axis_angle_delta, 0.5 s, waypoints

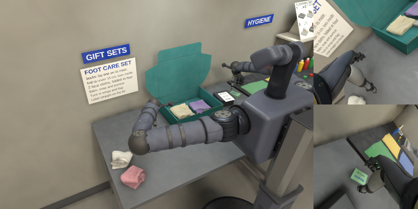R 684 -450 889, -4 10 -99, 31 -94 -11, 71, tips 15 4 124, 21 90 126, 4 90 125, -13 90 122, -27 89 109. L 513 342 964, 0 1 -100, -99 16 0, 96, tips 15 13 123, 21 -106 124, 4 -106 125, -13 -107 121, -27 -101 104. Base. Camera -423 731 1809, 74 -33 -58, -43 -90 -3

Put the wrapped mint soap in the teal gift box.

right position: 0.1 -0.2 -7.0; rotation: -0.24 -0.85 0.47 0.5; gripper: 7.1; thumb: 0.0 0.1 0.0; index: 0.0 0.0 0.0; middle: 0.0 0.0 0.0; little: -0.1 0.3 -0.1
left position: 0.0 0.0 0.0; thumb: 0.0 0.0 0.0; index: 0.0 0.0 0.0; middle: 0.0 -0.1 -0.1; ring: 0.0 0.0 0.0; little: -0.1 -0.3 -0.2
base: 0.0 0.0 0.0
